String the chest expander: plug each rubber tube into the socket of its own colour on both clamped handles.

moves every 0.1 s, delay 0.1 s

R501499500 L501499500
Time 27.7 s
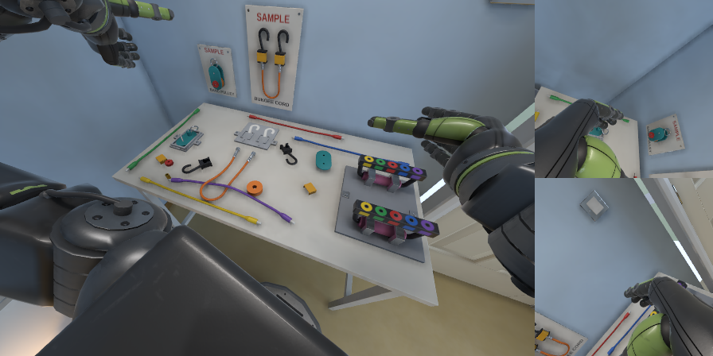C551 R549535312461526588592512537096t515488623i521606624m504606625r487607622l472604602e615530238 L441516356536531588590464476096t515512623i521394624m504394625r487393622l472396602e383521286 E535551

R501497500 L501497500
R501492499e500493500 L501492499e500493500
R501485499e500485500 L501484499e500485500
R501479499e500479500 L501477499e500479500
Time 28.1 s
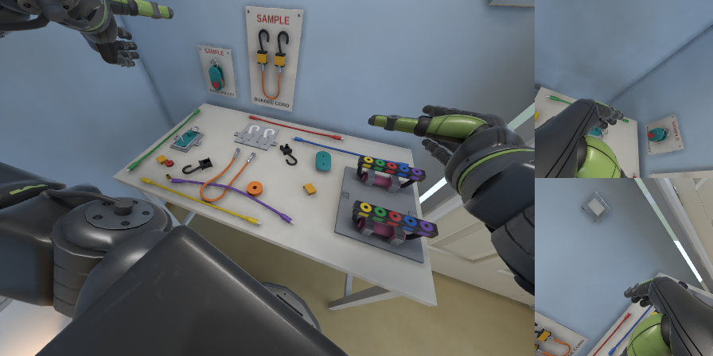C551 R549534312461526588592512537096t515488623i521606624m504606625r487607622l472604602e615531238 L441516356536531588590464476096t515512623i521394624m504394625r487393622l472396602e383522286 E535551

R501474500e499476500 L502473500e501476500
R501476500e500478500 L502475500e501478500
R501479500e500480500 L501479499e500480500
R501479499e500480500 L501479499e499480500
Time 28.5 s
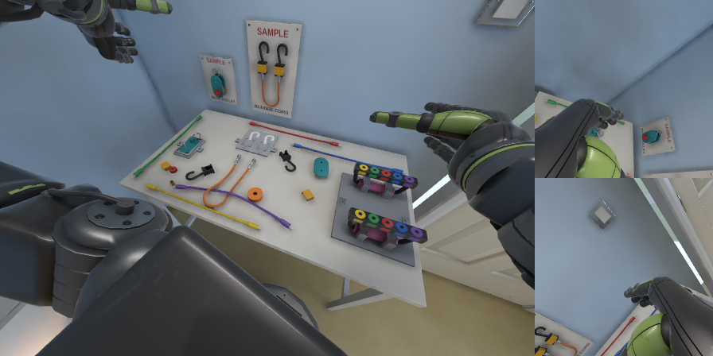C551 R549533312461527588592513537096t515488623i521606624m504606625r487607622l472604602e615530238 L441514357536531588590464476096t515512623i521394624m504394625r487393622l472396602e383521286 E535551

R501479499e500480500 L501479499e500480500
R501480499e500480500 L501480500e500481500
R501479499e500480500 L501479500e500480500
R501479499e500480500 L501479499e500480500
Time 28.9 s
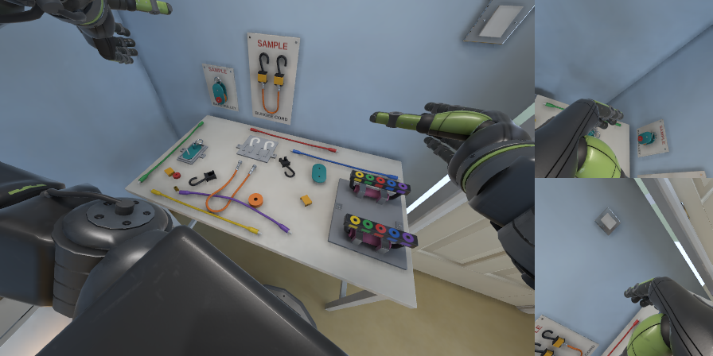C551 R549533312461526588592512537096t515488623i521606624m504606625r487607622l472604602e615529237 L441514357536531588590464476096t515512623i521394624m504394625r487393622l472396602e383520286 E535551

R501480499e500480500 L501479499e500480500
R501481500e500481500 L501480499e500481500
R501484499e500483501 L501483499e499483501
R501490499e500488501 L501490499e498488501
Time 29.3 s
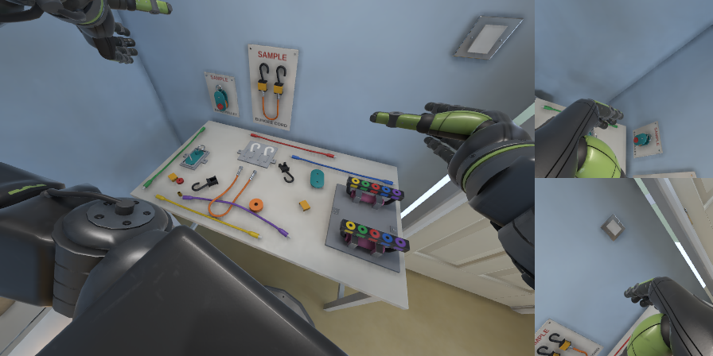C551 R549533312461526588592512537096t515488623i521606624m504606625r487607622l472604602e615530237 L441514357536531588590464476096t515512623i521394624m504394625r487393622l472396602e383521286 E535551

hold
hold
hold
hold
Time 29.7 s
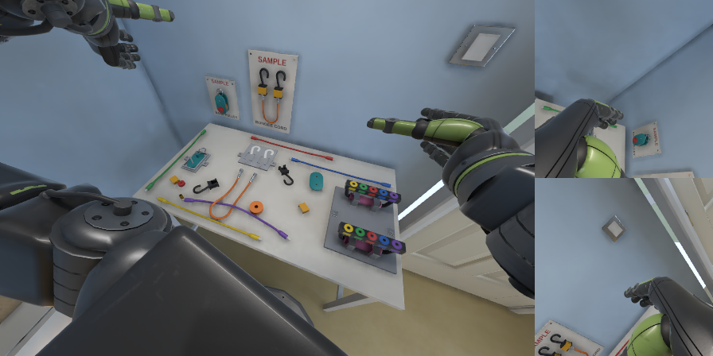C551 R549535312461527588592512537096t515488623i521606624m504606625r487607622l472604602e615531238 L441517357536531588590464476096t515512623i521394624m504394625r487393622l472396602e382521286 E535551

hold
Rm500499500
Ri498500500m500485500r500492501l500499501
Ri496500500m500453485r500462496l502480507
Ri495500500m501445465r502438471l505448498
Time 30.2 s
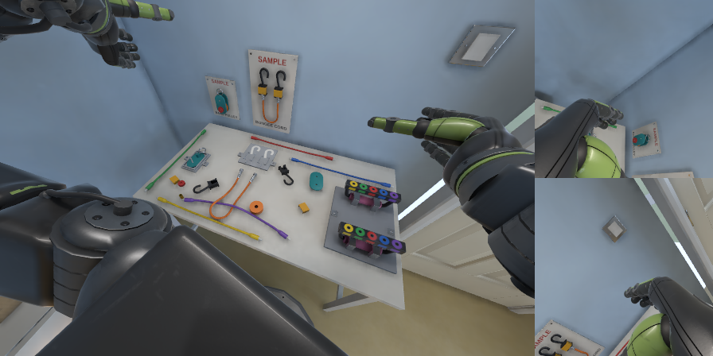C551 R549535312461526588592512537096t515488623i520606624m504596625r487601622l472603603e615531238 L441516357536531588590464476096t515512623i521394624m504394625r487393622l472396602e382521286 E535551

Rm502460454r502448450l507438471
Ri498500500m502483465r503475452l505460452
hold
Rl500501483
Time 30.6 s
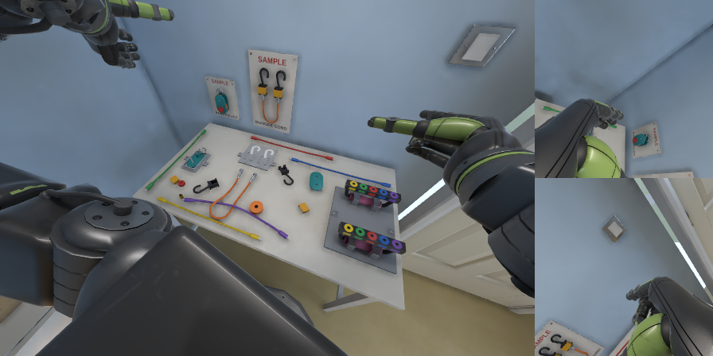C551 R549535312461526588592512537072t515488623i516605624m506544577r490540571l479537569e615531238 L441516357536531588590464476096t515512623i521394624m504394625r487393622l472396602e382521286 E535551

hold
Rr500500499 Lm500501500
Rl500500499 Li498500500m500515500r500508501l500501501
Li496500500m500547485r500538496l502520507
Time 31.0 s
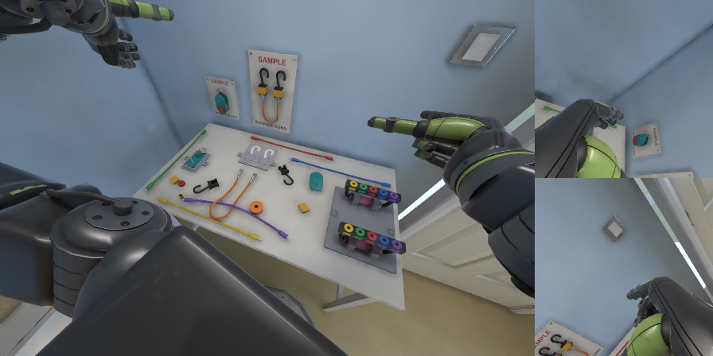C551 R549535312461526588592512537072t515488623i515606624m506543575r490540567l479539560e615531238 L441516357536531588590464476096t515512623i521394624m504395625r487393622l472396602e382521286 E535551

Li495500500m501555465r502563471l505552498
Lm502540454r502552450l507562471
Li498500500m502517465r502525452l505540452
Lr501504474
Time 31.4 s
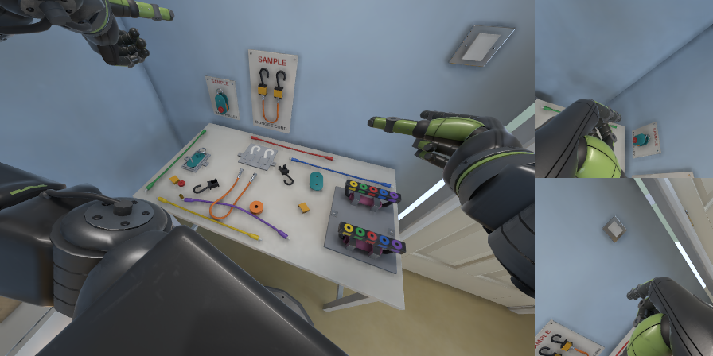C551 R549535312461526588592512537072t515488623i515606624m506543575r490540566l478539560e615531238 L441516357536531588590464476072t515512623i516396624m506455580r489460575l479462577e382521286 E535551

Ll500499483
Ll501500497
Lr500500499l501500498
R500501499499499501500
R498503499498499502500
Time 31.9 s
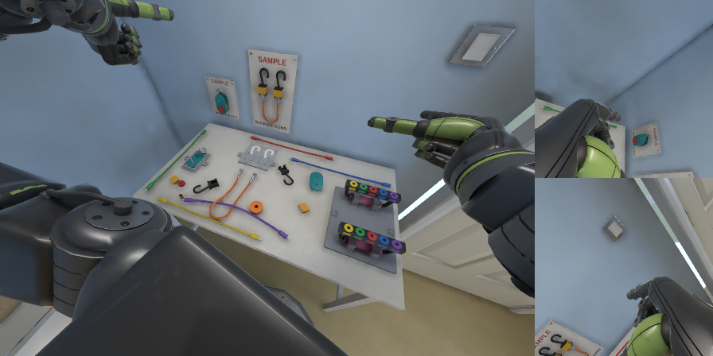C551 R549535312461526588592513537072t515488623i515606624m506543575r490540566l478539560e615531237 L441516357536531588590464476072t515512623i515394624m506457575r490460567l479462561e382521286 E535551

R497505499497498504500
R495508499495497505500
R493510499494496506500e501501499
R491512498493495508500e501501498
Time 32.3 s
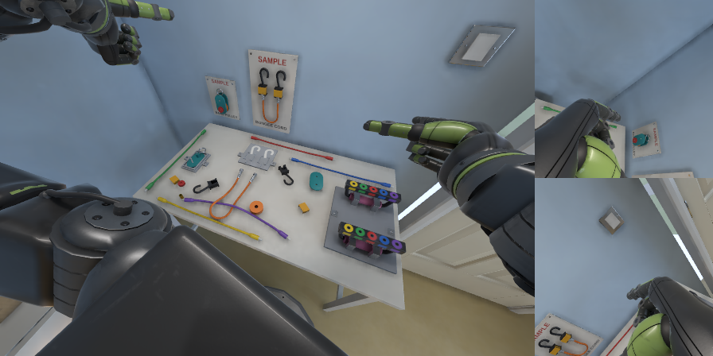C551 R547538312456529585590520539072t515488623i515606624m506543575r490540566l478539560e615532238 L441516357536531588590464476072t515512623i515394624m506457575r490460566l479461560e382521286 E535551

R489513497491494511500e502503497
R487514496489493513500e501505498
R485514494488493514500e502505498
R483514492488493516500e502506498
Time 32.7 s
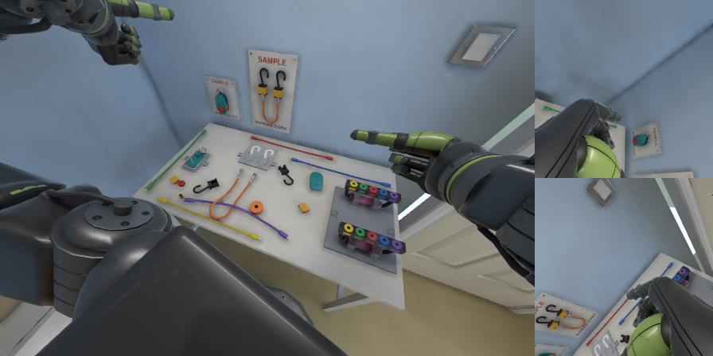C551 R541544311444533576581541542072t515488623i515606624m506543575r490540566l478539560e616534237 L441516357536531588590464476072t515512623i515394624m506457575r490460566l479461560e382521286 E535551

R480513490487492518500e503507497
R478511488486492521500e502508497
R476507486485492523500e504509496
R475502485484492526500e503509496
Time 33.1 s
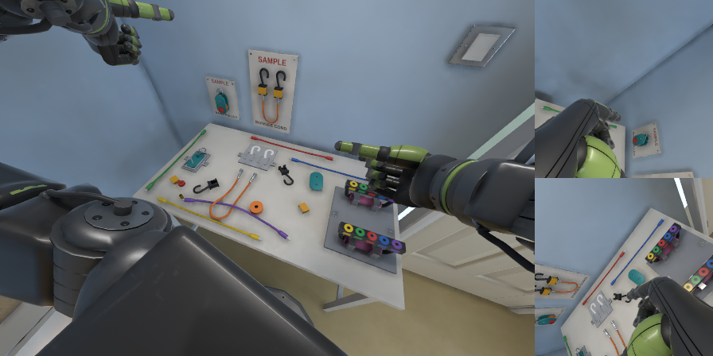C551 R533549307430530565564565540072t515488623i515606624m506543575r490540566l478539560e617536236 L441516357536531588590464476072t515512623i515394624m506457575r490460566l479461560e382521286 E535551

R475496484483492528500e504509495
R475490483483493530500e503510496
R477484483483495532500e503510495
R479477484482496534500e503510495
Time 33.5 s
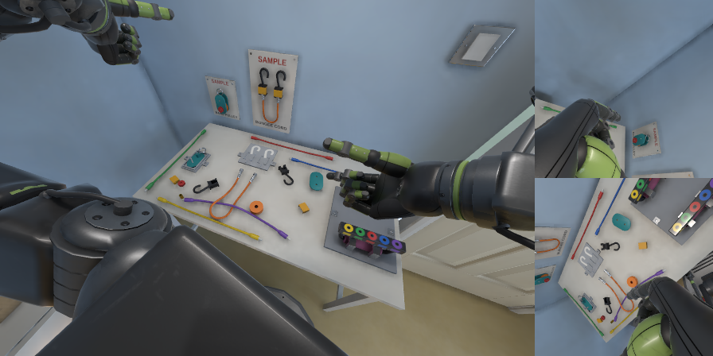C551 R521548300415511551527593525072t515488623i515606624m506543575r490540566l478539560e618540234 L441516357536531588590464476072t515512623i515394624m506457575r490460566l479461560e382521286 E535551

R483469486481496537500e503511494
R488462489480497539500e503512494
R496457494480499539500e503513495 Le500500500
R504454499479500540500e503514495
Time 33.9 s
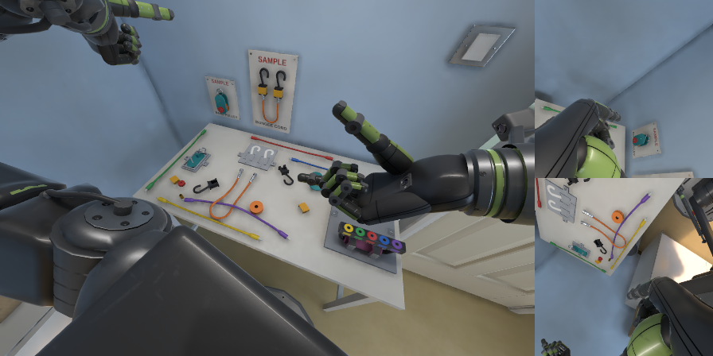C551 R513532293417475549467594492072t515488623i515606624m506543575r490540566l478539560e620545231 L441517357536531588590464476072t515512623i515394624m506457575r490460566l479461560e382522286 E535551

R512452505478502542500e502515495
R521451510477504543500e502512493
R530454515477504543500e501513494
R539458521476505543500e502513493
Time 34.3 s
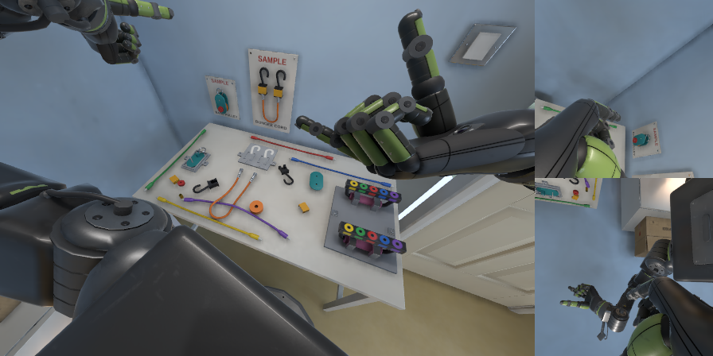C551 R520510297443451566420551469072t515488623i515606624m506543575r490540566l478539560e621550229 L441516357536531588590464476072t515512623i515394624m506457575r490460566l479461560e382521286 E535551

R547466526474507543500e501515494
R553475529474508542500e501513493
R558485531474508541500
R563495532473509540500
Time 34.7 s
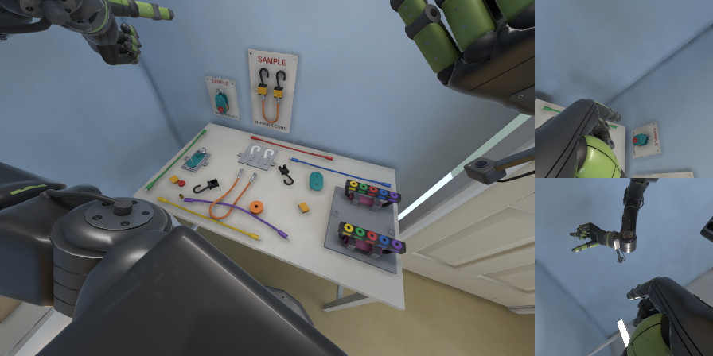C551 R538498308477455586405490469072t515488623i515606624m506543575r490540566l478539560e621553226 L441516357536531588590464476072t515512623i515394624m506457575r490460566l479461560e382522286 E535551

R566505532473511539500e501511492
R569515530473513537500e501511492
R571526528472514534500e501508491
R572534523472515532500e501505491
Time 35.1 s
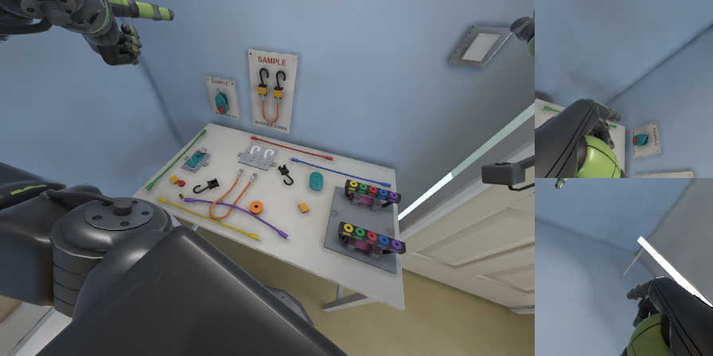C551 R571502325511497599430428505072t515488623i515606624m506543575r490540566l478539560e622558221 L441516357536531588590464476072t515512623i515394624m506457575r490460566l479461560e382521286 E535551

R573540516471517529500e502504489
R570546507470517526500e502503489
R566549498470516524500e502501488
R559551490471514522500e502500487
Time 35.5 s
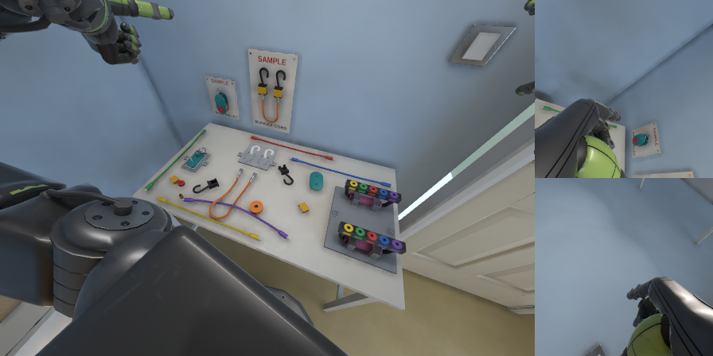C551 R602522331524547585470420552072t515488623i515606624m506543575r490540566l478539560e622559216 L441516357536531588590464476072t515512623i515394624m506457575r490460566l479461560e382521286 E535551

R551549482471511520500e502499487
R542546475472508519500e502497488
R533541470474506518500e501499490
R525535467476503517500
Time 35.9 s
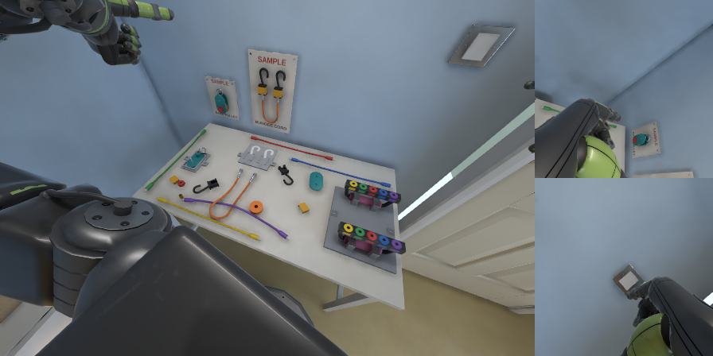C551 R622545322515583554501445584072t515488623i515606624m506543575r490540566l478539560e623559211 L441516357536531588590464476072t515512623i515394624m506457575r490460566l479461560e382521286 E535551

R518529466478500516500
R511523465480498516500
R506517466483497515500
R503512468486496513500
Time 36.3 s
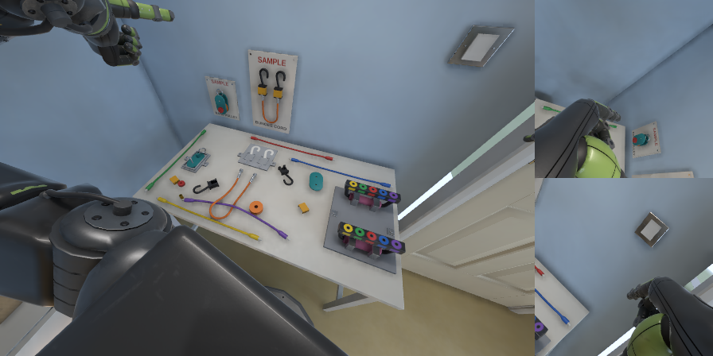C551 R628558307493597525510476597072t515488623i515606624m506543575r490540566l478539560e623558207 L441517357536531588590464476072t515512623i515394624m506457575r490460566l479461560e382522286 E535551

R502508471489495512500
R500505474491495511500
R499503477492495510500
R498501480493495508500
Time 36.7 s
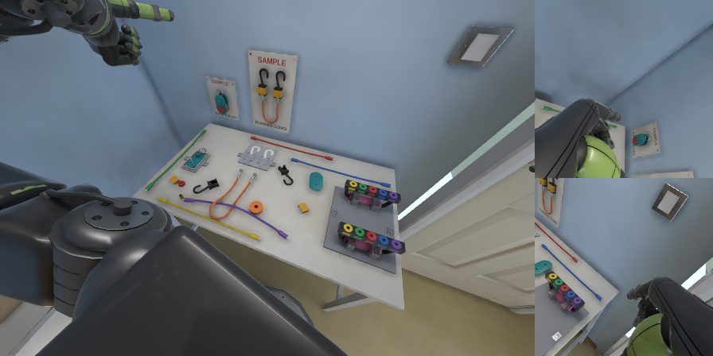C551 R628562296477597510506491599072t515488623i515606624m506543575r490540566l478539560e624557204 L441517357536531588590464476072t515512623i515394624m506457575r490460566l479461560e382522286 E535551

R498500484495496506500
R499499488497497505500
R499499492498498503500
R499499495499499502500
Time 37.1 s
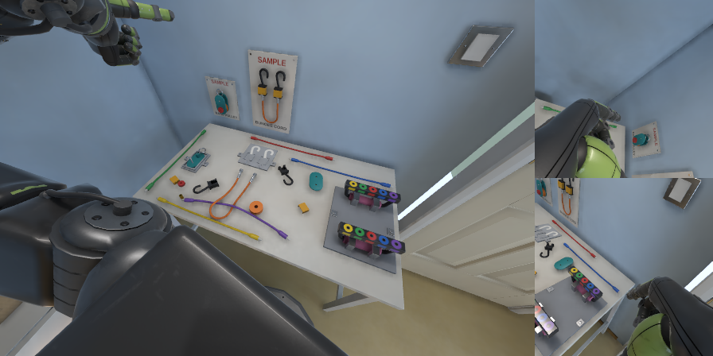C551 R628562288467594501501499600072t515488623i515606624m506543575r490540566l478539560e624557203 L441517357536531588590464476072t515512623i515394624m506457575r490460566l479461560e382522286 E535551

hold
hold
hold
hold
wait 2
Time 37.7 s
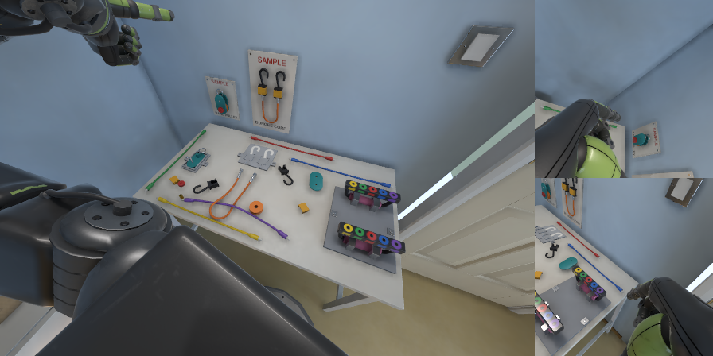C551 R627562287465594500500500600072t515488623i515606624m506543575r490540566l478539560e624557203 L441517357536531588590464476072t515512623i515394624m506457575r490460566l479461560e382522286 E535551

hold
R499498499
L501501499500501499500
L505504500498502497500e500501500
L510507501497504495500e501500501
L514510502495506492500e500502502
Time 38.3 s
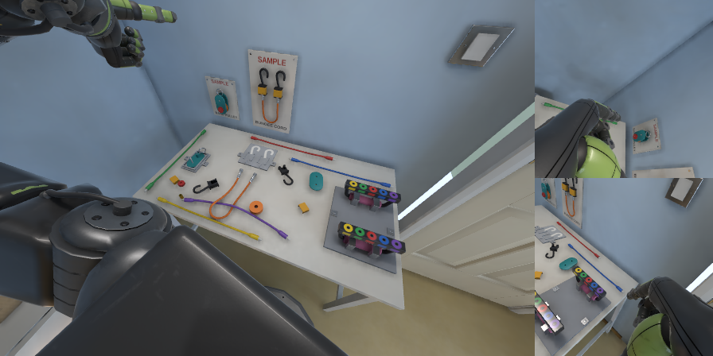C551 R627562287466594500500500600072t515488623i515606624m506543575r490540566l478539560e624556203 L442518357539532587589461475072t515512623i515394624m506457575r490460566l479461560e382522286 E535551

L519514501493508489500e500504504
R500500500 L524517500491510486500e501505505
L530519498490511483500e500506506
L534519495488511480500e500507507
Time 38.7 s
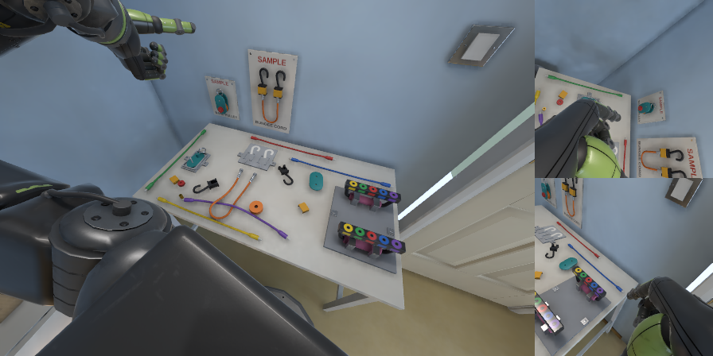C551 R627562287466594500500500600072t515488623i515606624m506543575r490540566l478539560e624556203 L454525357557532575574440469072t515512623i515394624m506457575r490460566l479461560e382524289 E535551

L539519491485512477500e499508507
L542517488483512473500e500509508
L544513484480511470500e500510509
L546508481477511467500e501511510
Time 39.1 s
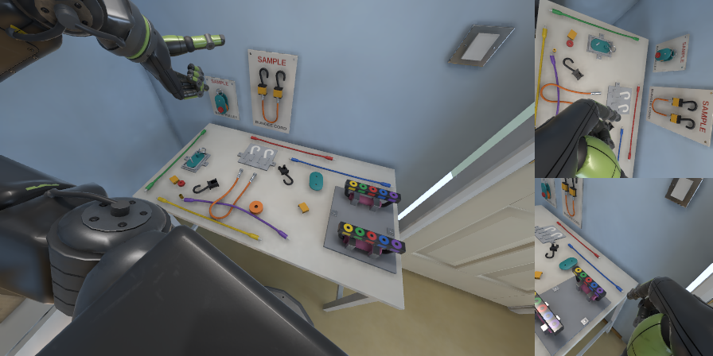C551 R627562287465594500500500600072t515488623i515606624m506543575r490540566l478539560e624556203 L473533351579522557540411479072t515512623i515394624m506457575r490460566l479461560e382527292 E535551

L546501478474509465500e501510510
L544492477470507463500e502510512
L541484478467506461500e502511512
L536477482463503459500e502512511
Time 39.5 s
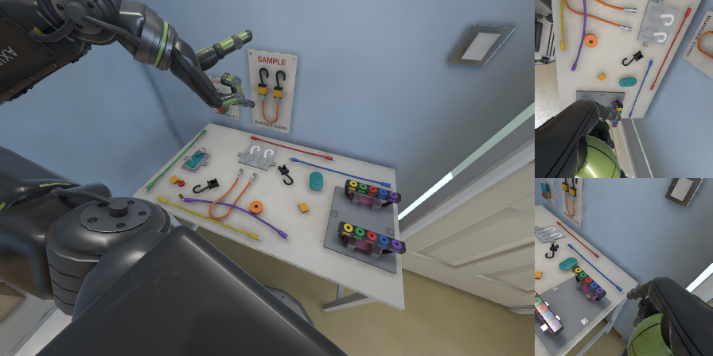C551 R627562287465594500500500600072t515488623i515606624m506543575r490540566l478539560e624556203 L492529341589497545487403520072t515512623i515394624m506457575r490460566l479461560e383531297 E535551

L529471489460501460500e503512512
L523466498456499460500e504512514
L516465508453496460500
L510469519451494462500
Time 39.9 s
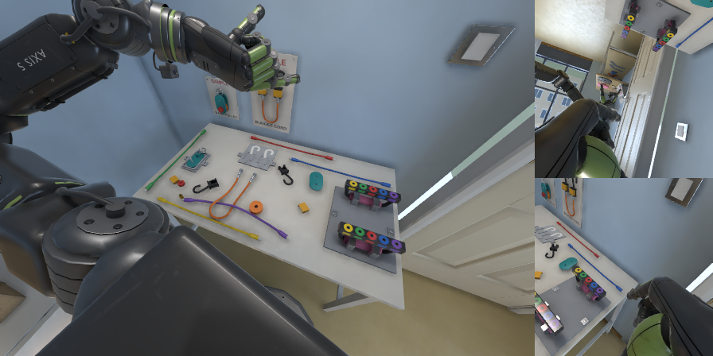C551 R627562287465594500500500600072t515488623i515606624m506543575r490540566l478539560e623556203 L502516341579478557440455567072t515512623i515394624m506457575r490460566l479461560e385536302 E535551

L504476530448492464500
L499485539446491467500
L493492545449488470500
L486497547455485474500
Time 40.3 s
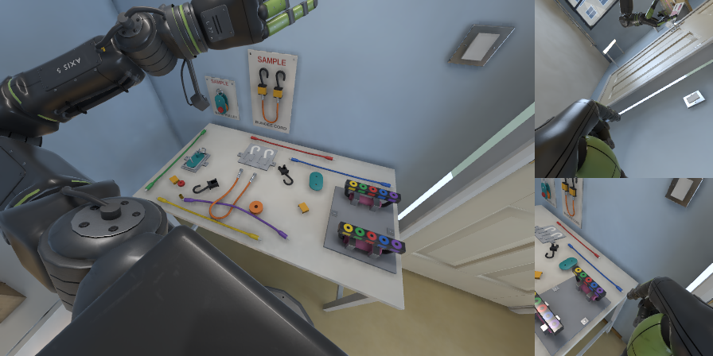C551 R627562287465594500500500600072t515488623i515606624m506543575r490540566l478539560e623556203 L502510355564494576429533562072t515512623i515394624m506457575r490460566l479461560e387540307 E535551

L479503545460483478500e503504505
L476511542462482482500e502506504
L475521537463481486500e502504504
L476531531463482490500e502502503
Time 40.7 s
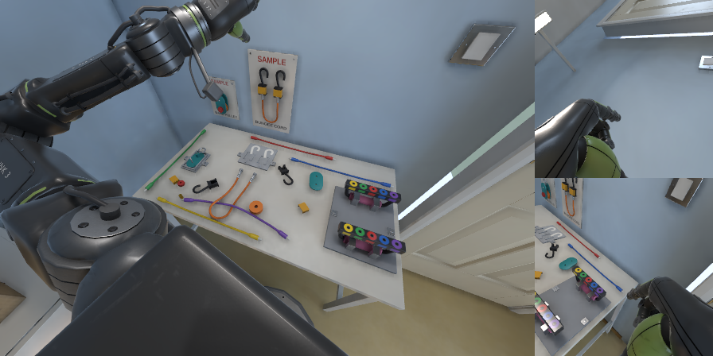C551 R627562287466594500500500600072t515488623i515606624m506543575r490540566l478539560e624556203 L492517376544532584438578502072t515512623i515394624m506457575r490460566l479461560e388542309 E535551

L477538524463483492500e502502503
L479543515463485495500
L482545505464487498500
L485546497465489500500
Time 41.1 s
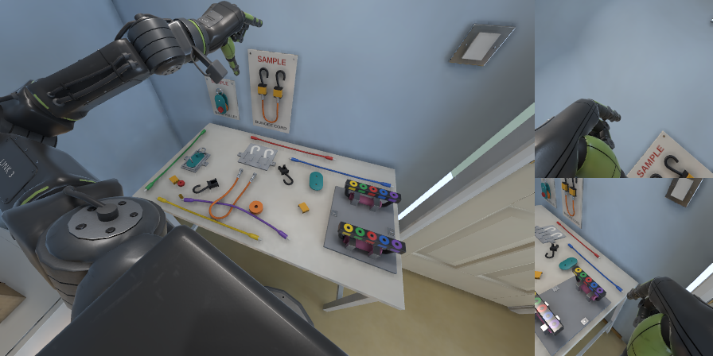C551 R627562287465594500500500600072t515488623i515606624m506543575r490540566l478539560e623556203 L483536383530571564450569448072t515512623i515394624m506457575r490460566l479461560e389542310 E535551

L490544491467492500500
L500539488469496498500
L511535488470500495500
L521529489473503493500
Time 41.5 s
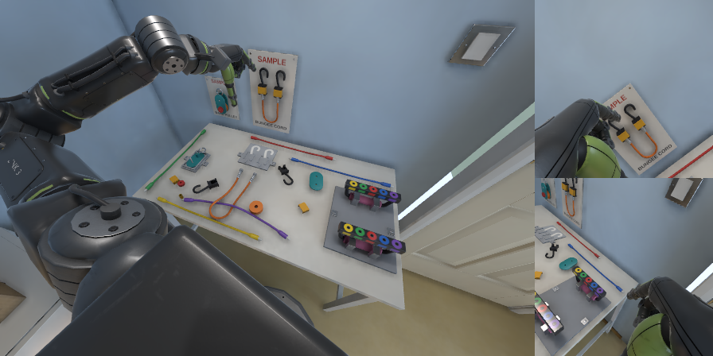C551 R627562287466594500500500600072t515488623i515606624m506543575r490540566l478539560e624556203 L482555377530592526456538419072t515512623i515394624m506457575r490460566l479461560e391544314 E535551

L525523489475504493500
L525518488478504493500e515509518
Re501498499 L522514488481504494500e513505514
L518510488484504495500
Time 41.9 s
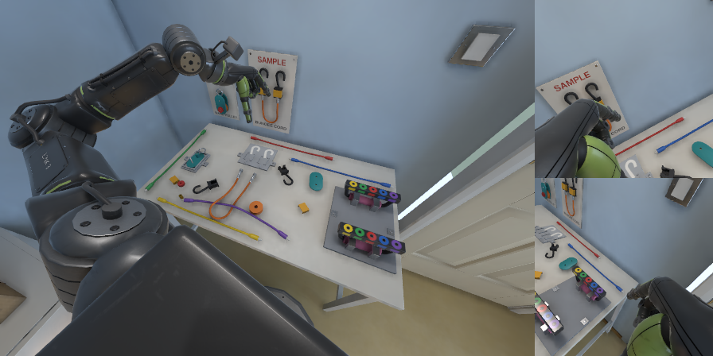C551 R627562287465594500500500600072t515488623i515606624m506543575r490540566l478539560e623557202 L492564372538592496454516413072t515512623i515394624m506457575r490460566l479461560e396549320 E535551

L515507489487503496500
L512505492490502497500
L508503494493501498500
L505501496495501498500
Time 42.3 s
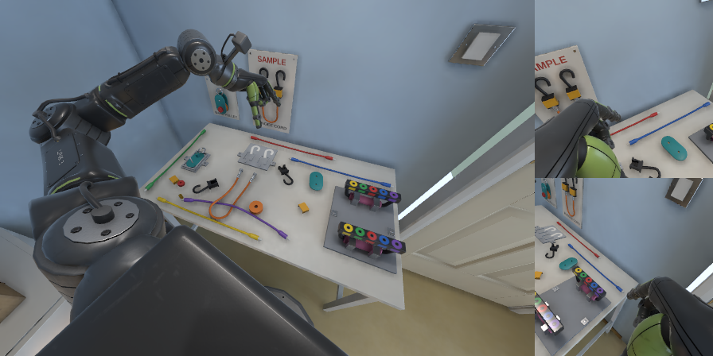C551 R627562287466594500500500600072t515488623i515606624m506543575r490540566l478539560e623556202 L499567367543587477451501413072t515512623i515394624m506457575r490460566l479461560e401550325 E535551

L502500497
hold
L499499499
hold
hold
